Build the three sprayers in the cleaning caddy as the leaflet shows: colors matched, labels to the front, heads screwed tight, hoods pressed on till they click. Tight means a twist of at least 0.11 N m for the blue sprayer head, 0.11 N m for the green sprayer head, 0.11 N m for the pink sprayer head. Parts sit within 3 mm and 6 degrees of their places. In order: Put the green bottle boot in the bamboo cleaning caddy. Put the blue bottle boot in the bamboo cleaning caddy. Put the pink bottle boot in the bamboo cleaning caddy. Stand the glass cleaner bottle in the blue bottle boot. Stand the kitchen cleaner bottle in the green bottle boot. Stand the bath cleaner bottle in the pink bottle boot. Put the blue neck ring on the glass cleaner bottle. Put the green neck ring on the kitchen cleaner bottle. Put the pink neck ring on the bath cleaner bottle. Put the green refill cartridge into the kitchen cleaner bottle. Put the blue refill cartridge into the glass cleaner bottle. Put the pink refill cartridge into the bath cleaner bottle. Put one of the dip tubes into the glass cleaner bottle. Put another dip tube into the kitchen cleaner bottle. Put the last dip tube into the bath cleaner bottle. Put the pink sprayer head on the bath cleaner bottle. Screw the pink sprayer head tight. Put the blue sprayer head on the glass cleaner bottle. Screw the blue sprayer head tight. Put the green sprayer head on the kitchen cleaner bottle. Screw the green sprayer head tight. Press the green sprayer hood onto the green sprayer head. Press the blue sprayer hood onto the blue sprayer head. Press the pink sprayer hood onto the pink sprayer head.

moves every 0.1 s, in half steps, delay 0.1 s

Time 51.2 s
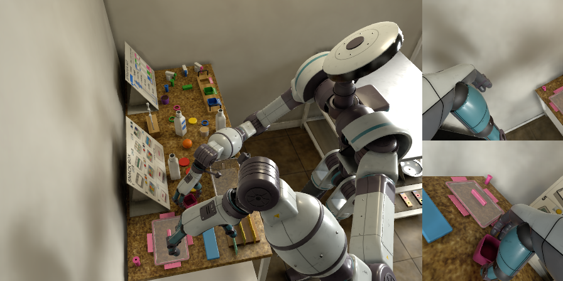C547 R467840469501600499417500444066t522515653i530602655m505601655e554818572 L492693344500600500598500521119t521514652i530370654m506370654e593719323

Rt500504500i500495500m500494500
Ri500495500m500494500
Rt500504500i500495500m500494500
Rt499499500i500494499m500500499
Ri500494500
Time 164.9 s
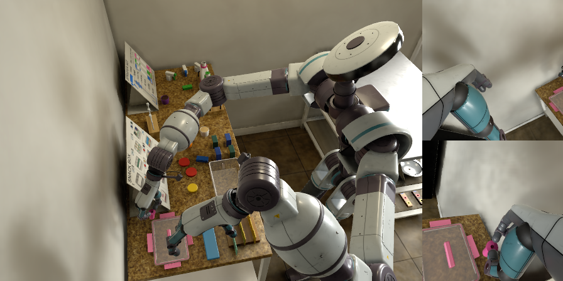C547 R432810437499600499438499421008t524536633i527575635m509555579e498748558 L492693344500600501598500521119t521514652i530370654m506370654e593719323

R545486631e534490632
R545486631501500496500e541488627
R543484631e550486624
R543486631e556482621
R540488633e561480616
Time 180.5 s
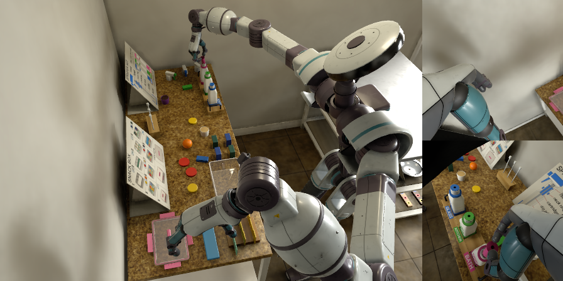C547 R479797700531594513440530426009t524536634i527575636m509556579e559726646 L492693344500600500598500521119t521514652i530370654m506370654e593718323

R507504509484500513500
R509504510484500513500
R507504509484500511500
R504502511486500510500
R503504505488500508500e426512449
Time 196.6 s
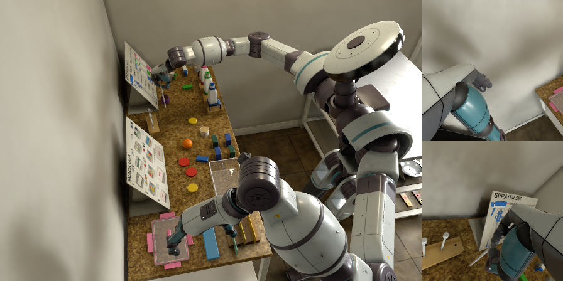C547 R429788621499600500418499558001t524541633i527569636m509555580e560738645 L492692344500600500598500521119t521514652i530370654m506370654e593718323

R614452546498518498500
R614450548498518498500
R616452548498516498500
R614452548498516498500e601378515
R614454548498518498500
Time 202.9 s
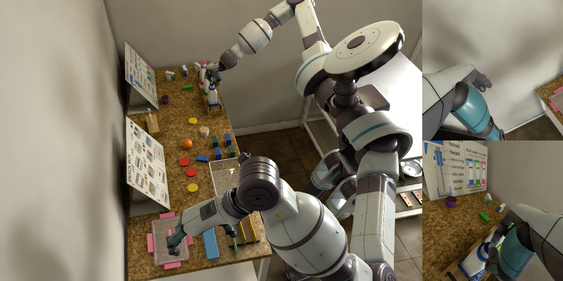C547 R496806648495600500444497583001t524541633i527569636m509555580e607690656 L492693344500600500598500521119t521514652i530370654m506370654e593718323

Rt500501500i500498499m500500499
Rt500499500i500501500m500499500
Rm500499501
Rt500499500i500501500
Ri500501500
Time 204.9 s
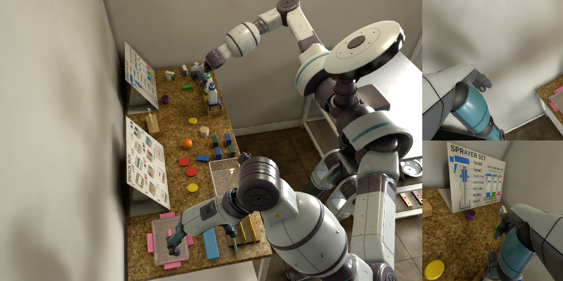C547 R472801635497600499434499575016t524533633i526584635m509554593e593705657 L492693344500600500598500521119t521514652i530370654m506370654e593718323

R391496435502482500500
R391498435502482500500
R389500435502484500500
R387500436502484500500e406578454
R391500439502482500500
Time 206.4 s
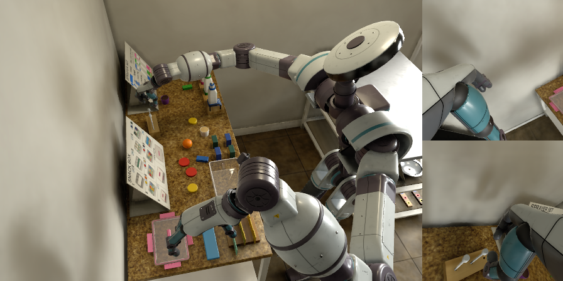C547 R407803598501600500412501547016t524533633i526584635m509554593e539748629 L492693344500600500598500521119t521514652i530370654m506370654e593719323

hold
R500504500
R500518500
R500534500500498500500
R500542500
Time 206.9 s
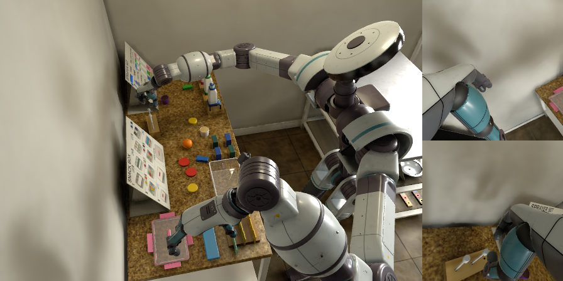C547 R407804598500600500412501547016t524533633i526584635m509554593e539748629 L492693344500600500598500521119t521514652i530370654m506370654e593719323

R500540500
R500530500
R502522500
R502512500
hold
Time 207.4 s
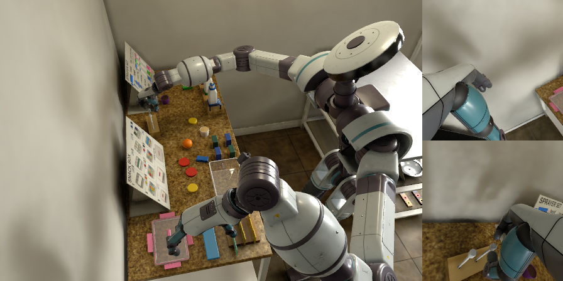C547 R407813598501600500411501546016t524533633i526584635m509554593e540751628 L492693344500600500598500521119t521514652i530370654m506370654e593719323

hold
hold
Rt500503500i500497500
Rt500504500i501495500
Rt500504500
Rt500503500i501495500
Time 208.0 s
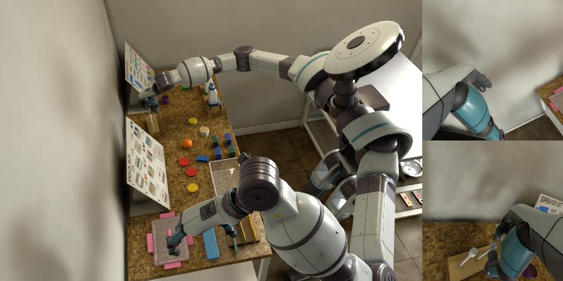C547 R408814598500600500411501546011t524535633i526580635m509554593e540751628 L492693344500600500598500521119t521514652i530370654m506370654e593719323

Ri500495500
Rt500502500i500495500
Rt500502500i500495500
Rt500503500i501495500
Rt500504500i501495500
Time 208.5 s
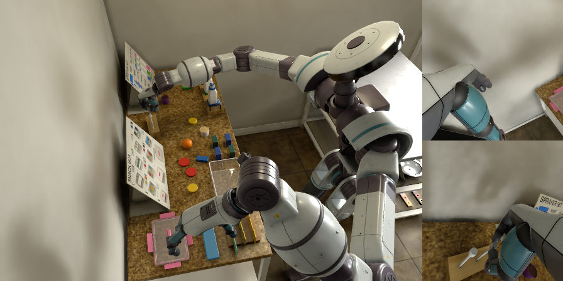C547 R408814598500600500411501546004t524539633i527573635m509554593e540751628 L492693344500600500598500521119t521514652i530370654m506370654e593719323

Rt500504500i501495500
Rt500501499i500499499
R500498500t500503498i500498498m500500497
R500486500t501505497i501496497m500499496
R498466500
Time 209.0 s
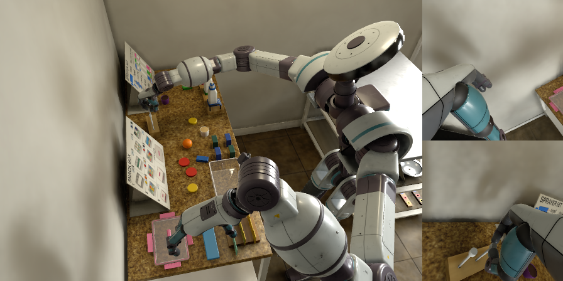C547 R408813598501600500411501546001t524541633i527571635m509554591e540751628 L492693344500600500598500521119t521514652i530370654m506370654e593719323

R505442507t501506498i501494498m500500496
R519426517m500500496
R542422540500502498500m500500496e535454543
R564432564m500500496
R582446581498502500500
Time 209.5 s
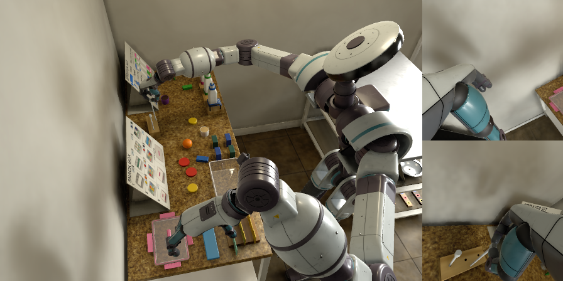C547 R413797604500600500412500547000t524541633i527570635m509554585e543745633 L492693344500600501598500521119t521514652i530370654m506370654e593719323

R589456586498502500500m500500496
R590456588
R591458586498502498500m500501497
R589456586
R589456586498502498500
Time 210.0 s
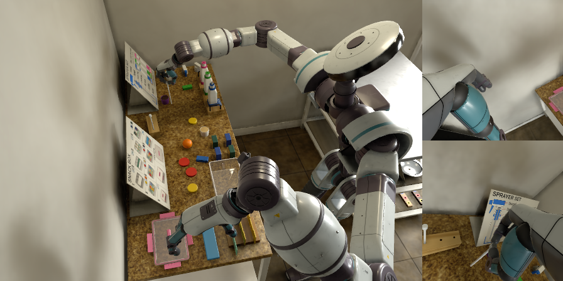C547 R436785625500600500412500548000t524541633i527570635m509554580e567729649 L492693344500600500598500521119t521514652i530370654m506370654e593719323

R588458588m500501499
R590458588498502498500
R590458588e599416517
R589458586498504500500
R587460586
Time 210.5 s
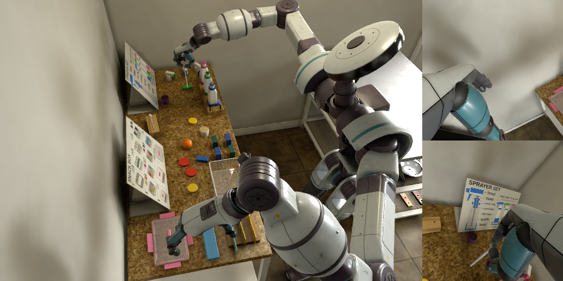C547 R459774647500600500413500549001t524541633i527570635m509556579e593706657 L492693344500600501598500521119t521514652i530370654m506370654e593719323

R587462586500502498500
R582466581500502498500
R575474574
R564482564e562468492
R554490554e552478493
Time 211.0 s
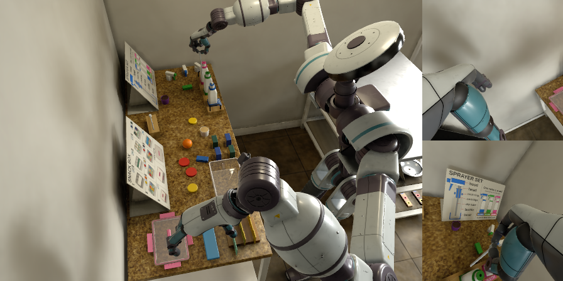C547 R480765667500600500414500551001t524541633i527570635m509556579e615689655 L492693344500600501598500521119t521514652i530370654m506370654e593719323

R542500542500502500500e536486494
R528512527
R514514515
R505510505
hold
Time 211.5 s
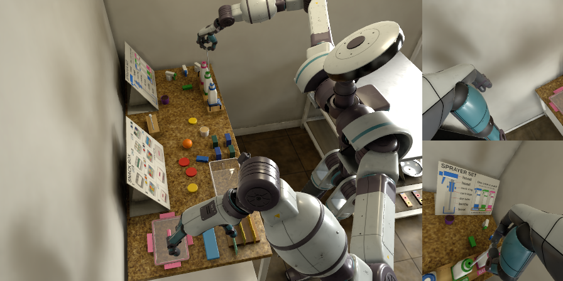C547 R488767675500600500414500552001t524541633i527570635m509556579e624686654 L492693344500600500598500521119t521514652i530370654m506370654e593719323

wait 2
R496502499
R494504501
R492504501
R492504501
R490504498
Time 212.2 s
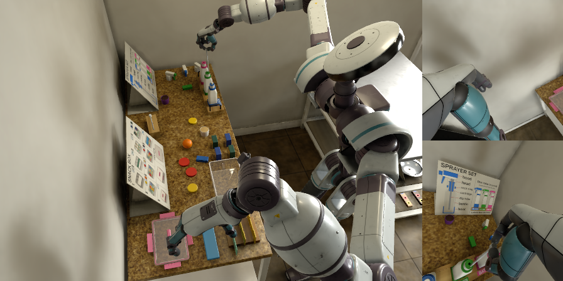C547 R487767675500600500414500552001t524541633i527570635m509556579e623686654 L492693344500600500598500521119t521514652i530370654m506370654e593719323

R492504499
hold
R500502502
hold
R500500500
hold
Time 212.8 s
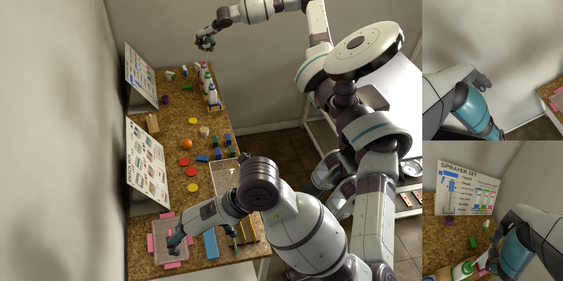C547 R486768675500600500414500552001t524541633i527570635m509556579e621687655 L492693344500600500598500521119t521514652i530370654m506370654e593719323

R498502500
R500506500
R500508500
R500506500
R500506500t502505498
R500506500
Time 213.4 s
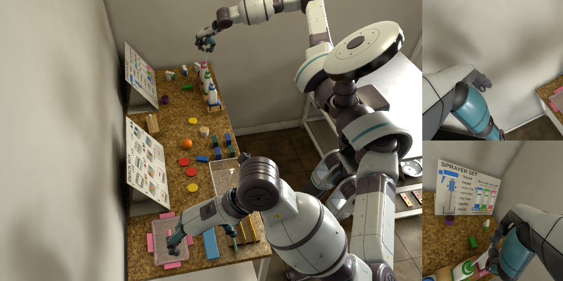C547 R486769675500600500414500552001t524541633i527570635m509556579e621687655 L492693344500600500598500521119t521514652i530370654m506370654e593719323

R500506500
R500506500
R500508500
R500508500
hold
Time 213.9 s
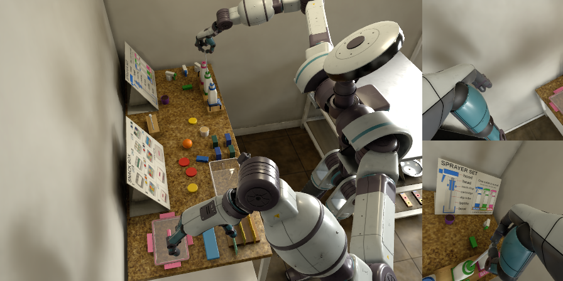C547 R486771675500600500414500552001t525541633i527570635m509556579e620687655 L492693344500600500598500521119t521514652i530370654m506370654e593719323

hold
hold
R508514501497500506500
R515530505496500510500
R515544505497500508500
R508550503499500504500
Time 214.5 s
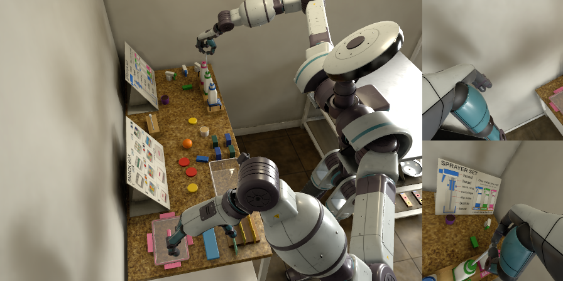C547 R487774676497600499414498552001t525541633i527570635m509556579e622687655 L492693344500600500598500521119t521514652i530370654m506370654e593719323

R502556500500500502500
R500556500
R498556500
R500556500
R502554500
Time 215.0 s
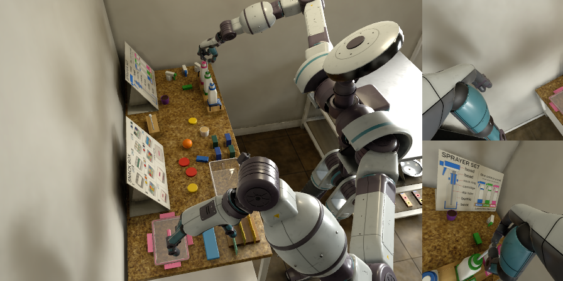C547 R488788676495600498415497552001t525541633i527570635m509556579e620690655 L492693344500600500598500521119t521514652i530370654m506370654e593719323

R502554500
R500554500
R498550500
R500540500
R500530500
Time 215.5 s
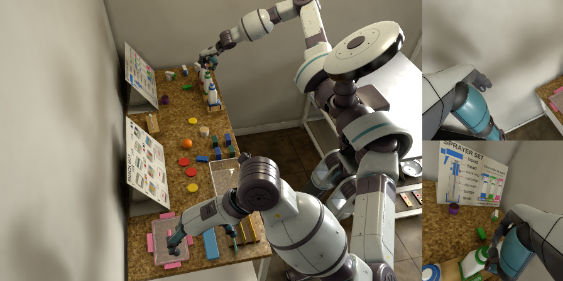C547 R488802676495600498415497552001t525541633i527570635m509556579e615694656 L492693344500600500598500521119t521514652i530370654m506370654e593719323

hold
R502504500
hold
hold
Rt501504499i501496498
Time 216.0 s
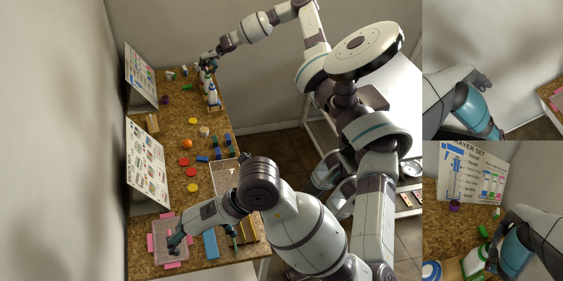C547 R488806676495600498415497552001t525541633i527570635m509556579e614695657 L492693344500600500598500521119t521514652i530370654m506370654e593719323

Rt500501500i500498499
Rt500499500i500501500
hold
Rt500499500i500501500
Ri500501500
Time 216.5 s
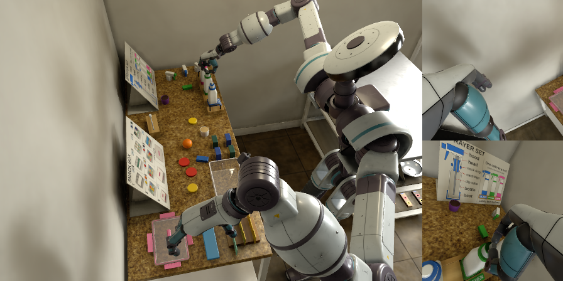C547 R488806676495600498415497552004t525540633i527571636m509556579e614695657 L492693344500600500598500521119t521514652i530370654m506370654e593719323

Rt500497500i499503500
Rt500492501i499509499m500499504
Rt500490501i499512499m500500507
Rt500494500i499509500m500500507
Rt499499499m500500508
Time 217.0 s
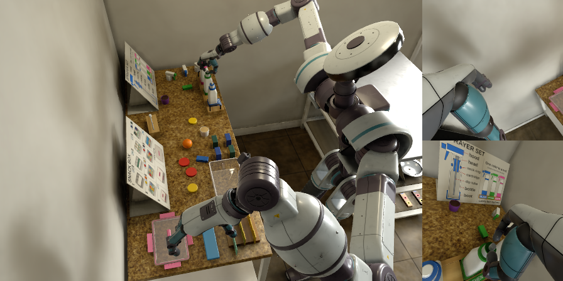C547 R488806676495600498415497552017t525531634i526582635m509555584e614695657 L492693344500600500598500521119t521514652i530370654m506370654e593719323

Rt500502499m500499506
R498498498m500499505e502510502
R488484486t500501500m500500503
R473470469
R451472443500498498500
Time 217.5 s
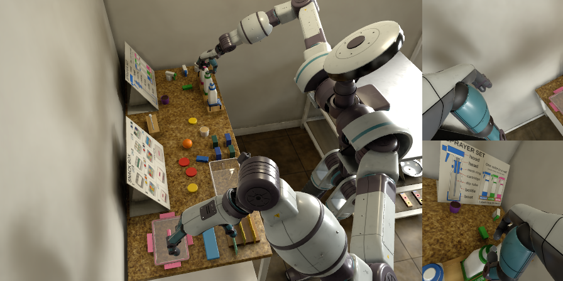C547 R486804674495600498415497552017t524532633i526584635m509554592e614696657 L492692344500600500598500521119t521514652i530370654m506370654e593718323

R433484420
R417494403500498498500
R413496402
R414496400502498498500
R415498400
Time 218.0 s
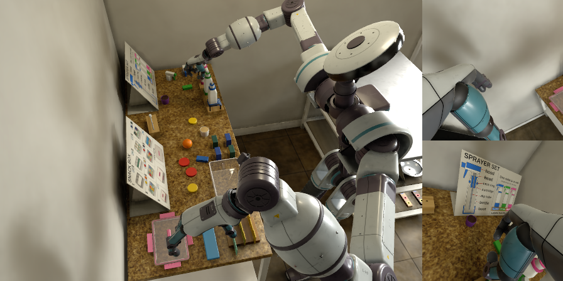C547 R468800653496600498414498551017t524532633i526584635m509555592e602704658 L492693344500600500598500521119t521514652i530370654m506370654e593719323

R416498398500498498500
R415498400500498498500
R414498400
R414500398502496498500
R416500398
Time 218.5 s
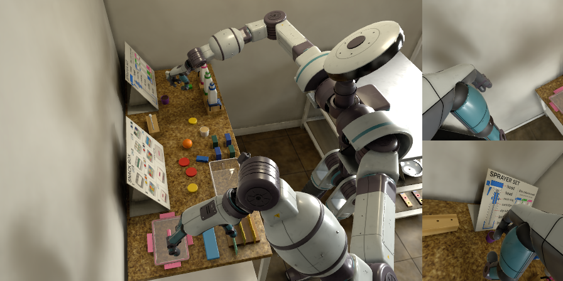C547 R446800627498600498413499550017t524532633i526584635m509555593e580720654 L492693344500600500598500521119t521514652i530370654m506370654e593718323

R415500400e402554455
R417500401500498500500e403546449
R419500403
R426502410502498498500
R434506422
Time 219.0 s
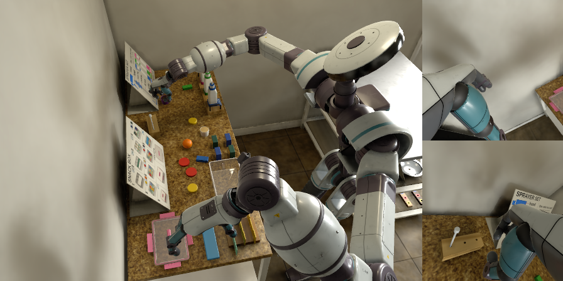C547 R424800602500600498412501548017t524532633i526584635m509555593e555734643 L492692344500600500598500521119t521514652i530370654m506370654e593718323

R444506434
R454506446
R467510458500498500500
R476512472
R488508486
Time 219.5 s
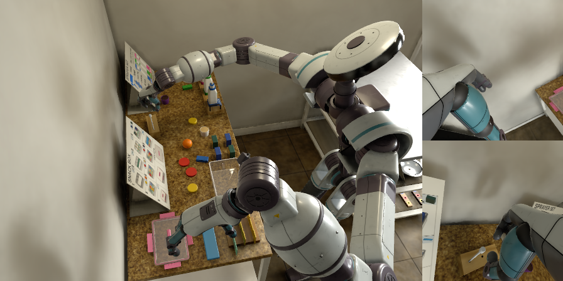C547 R412802587502600499412502547017t524532633i526584635m509555593e539741630 L492693344500600500598500521119t521514652i530370654m506370654e593718323

hold
hold
hold
hold
R500518500e500498500
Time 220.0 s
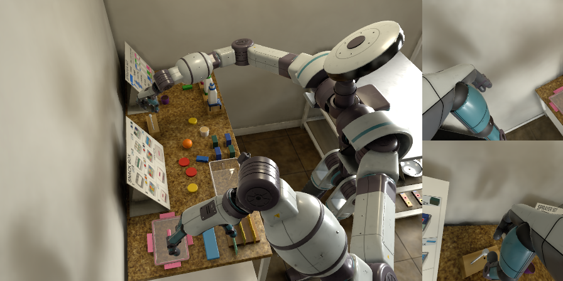C547 R411803586501600499412501547017t524532633i526584635m509555593e537742629 L492693344500600500598500521119t521514652i530370654m506370654e593718323

R500534500502500502500
R500542500
R502538500
R500530500
R500522500
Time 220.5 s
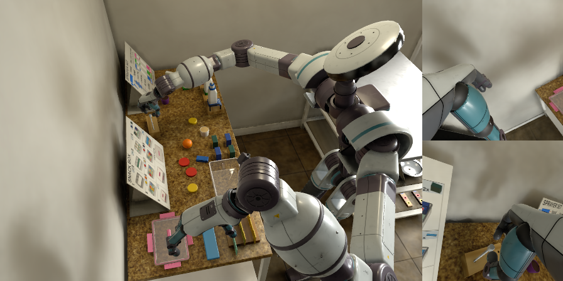C547 R411811586500600500412500547017t524532633i526584635m509555593e537744628 L492693344500600500598500521119t521514652i530370654m506370654e593718323

R500512500
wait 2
Rt500501500i500498500
Rt500505500i501495500
hold
Ri501495500
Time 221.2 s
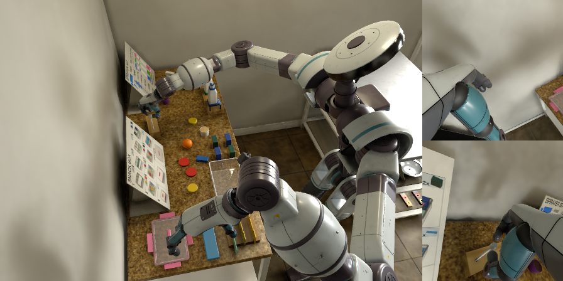C547 R411813586500600500412500547013t524535633i526581635m509555593e537745628 L492693344500600500598500521119t521514652i530370654m506370654e593718323

Ri500495500
Rt500501500i500495500
Rt500502500i500495500
Rt500503500i501495500
Rt500504500i501495500
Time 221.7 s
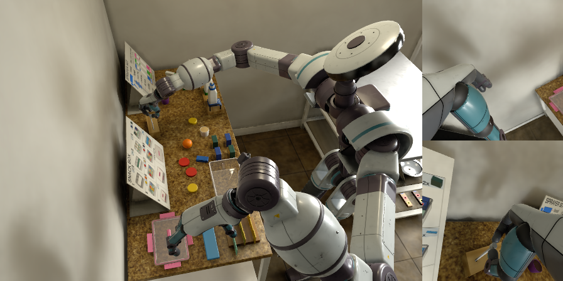C547 R411813586500600500412500547005t524538633i527573636m509555593e537745628 L492693344500600500598500521119t521514652i530370654m506370654e593718323

Rt500504500i501495500
Rt500500499i500499499
Rt500502498i500498498m500500499
R500496500t501504497i501496497m500499496
R500474500t501505498
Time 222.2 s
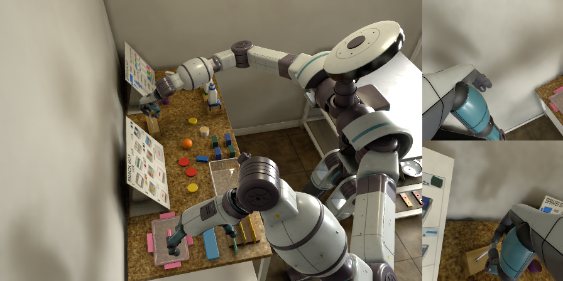C547 R411813586500600500412500547002t524540633i527570635m509555592e537745628 L492693344500600500598500521119t521514652i530370654m506370654e593718323

R502448502t501506498i501495498m500500496
R511428520m500500496
R525422543m500500496
R546430577m500500496e554454554
R560446599m500500496e576448566
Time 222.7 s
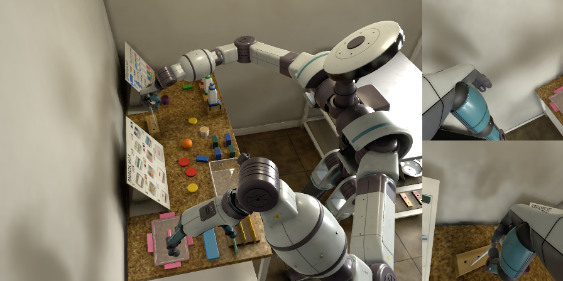C547 R414798592500600500412500547001t524541633i528570635m509554585e541740632 L492693344500600501598500521119t521514652i530370654m506370654e593718323

R568458615
R567458617i501495498m500500496
R567462617498502498500
R568462615
R568464613m500502499
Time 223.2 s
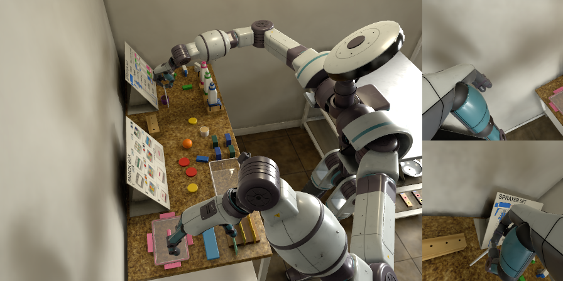C547 R431787621500600500412500547001t524541633i528570635m509554580e562728647 L492693344500600500598500521119t521514652i530370654m506370654e593719323

R568462613
R570462615
R569462617
R568462615
R566462615
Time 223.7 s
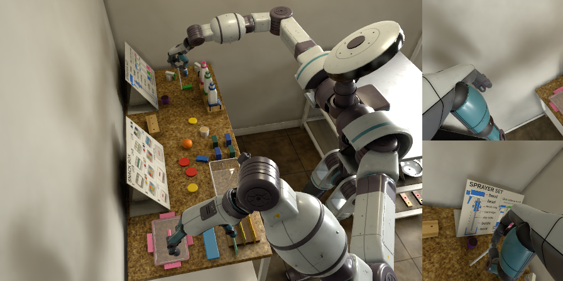C547 R450777650500600500412500547001t524541633i528570635m509556579e586715656 L492693344500600500598500521119t521514652i530370654m506370654e593719323

R568464613500502500500e575466511
R568464615
R568464615
R566468613
R561474604
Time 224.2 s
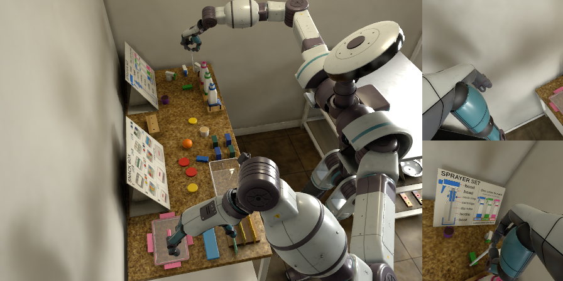C547 R467768680500600500412500548001t524541633i528570635m509556579e604705658 L492693344500600500598500521119t521514652i530370654m506370654e593719323

R555480593
R545488579
R538498565
R527510545
R517516529
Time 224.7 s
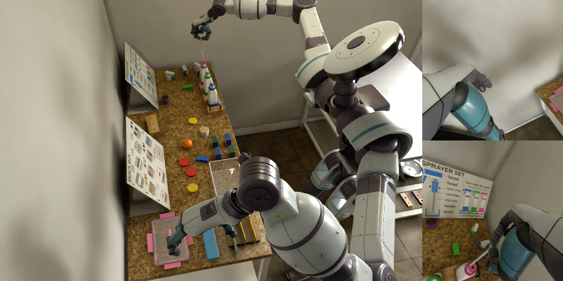C547 R480764700500600500412500548001t524541633i528570635m509556579e614701658 L492693344500600500598500521119t521514652i530370654m506370654e593719323

R508512514e504508501
hold
R500500498
hold
hold
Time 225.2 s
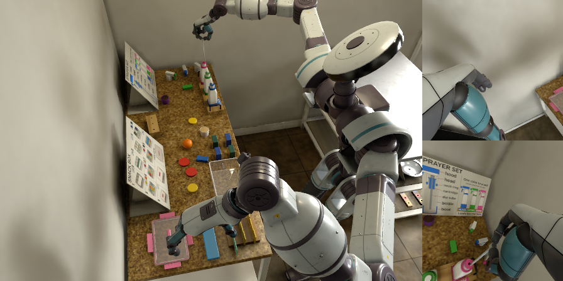C547 R482766703500600500412500548001t524541633i528570635m509556579e615702658 L492693344500600500598500521119t521514652i530370654m506370654e593719323

hold
R496504501
R492506501
R490508500
R492506501
R496504499
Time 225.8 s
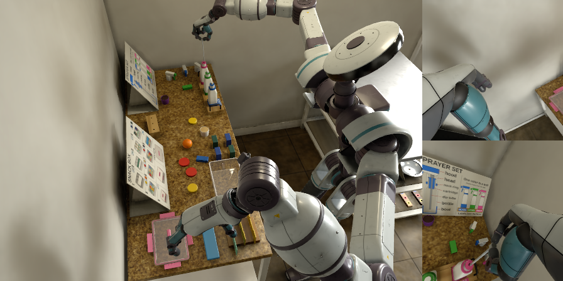C547 R480767703500600500412500548001t524541633i528570635m509556579e614702658 L492693344500600500598500521119t521514652i530370654m506370654e593719323

hold
hold
hold
hold
R500502502
R500506502
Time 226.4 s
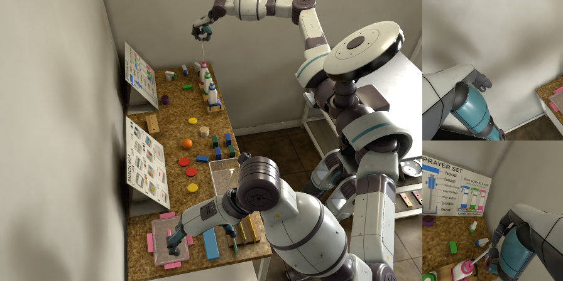C547 R480768703500600500412500548001t524541633i528570635m509556579e613703658 L492693344500600500598500521119t521514652i530370654m506370654e593719323

R500506500t502505499
R500506500
R500506500
R500508500
R500508500
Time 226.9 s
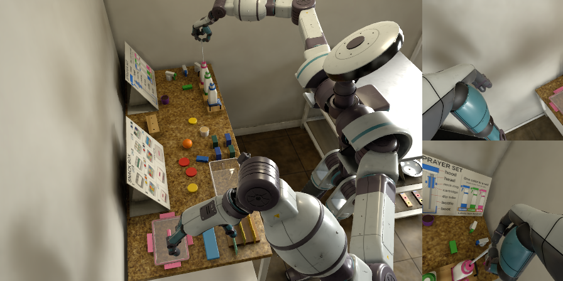C547 R480769703500600500412500548001t525541633i528570635m509556579e613703658 L492693344500600500598500521119t521514652i530370654m506370654e593719323

R500500500
hold
hold
hold
hold
